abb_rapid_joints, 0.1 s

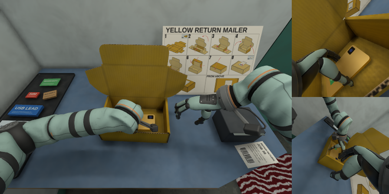R joints 44 51 -12 129 111 -97 23, 427 -131 929, 4 14 -99, 34 93 14, 45, tips 12 11 104, 17 68 106, 4 68 105. L joints 67 35 -60 116 68 -117 118, 490 35 815, 0 1 -100, -100 5 0, 67, tips 12 2 105, 18 -77 105, 3 -77 105. Torso joints 172. Base. Head 0 35. Camera 195 -1 1285, 67 0 -74, 0 -100 0
T_ROB_R: MoveAbsJ [43.5,50.9,-12.4,129.0,111.0,-97.0,22.5], vmax, fine, tool0;
T_ROB_R: g_MoveTo 45.1;
T_ROB_R: Set_thumb [12.3,10.6,104.5];
T_ROB_R: Set_index [17.2,68.2,105.5];
T_ROB_R: Set_middle [3.8,68.4,105.0];
T_ROB_L: MoveAbsJ [66.9,35.3,-60.3,116.3,67.6,-117.4,117.9], vmax, fine, tool0;
T_ROB_L: g_MoveTo 66.5;
T_ROB_L: Set_thumb [12.4,1.7,105.4];
T_ROB_L: Set_index [18.0,-77.3,105.5];
T_ROB_L: Set_middle [3.3,-77.5,105.3];
Set_torso [171.6];
Set_base [0.0,0.0,0.0];
Set_head [0.1,35.1];

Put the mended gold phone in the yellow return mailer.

T_ROB_R: MoveAbsJ [43.5,50.9,-12.4,128.9,111.1,-97.0,22.5], vmax, fine, tool0;
T_ROB_R: g_MoveTo 44.6;
T_ROB_R: Set_thumb [12.4,11.5,104.6];
T_ROB_R: Set_index [17.2,68.6,105.2];
T_ROB_R: Set_middle [3.9,68.4,105.0];
T_ROB_L: MoveAbsJ [66.9,35.3,-60.3,116.2,67.7,-117.3,117.8], vmax, fine, tool0;
T_ROB_L: g_MoveTo 68.2;
T_ROB_L: Set_thumb [12.4,2.0,105.5];
T_ROB_L: Set_index [17.9,-77.9,105.6];
T_ROB_L: Set_middle [3.3,-78.2,105.4];
Set_base [0.1,0.0,0.0];
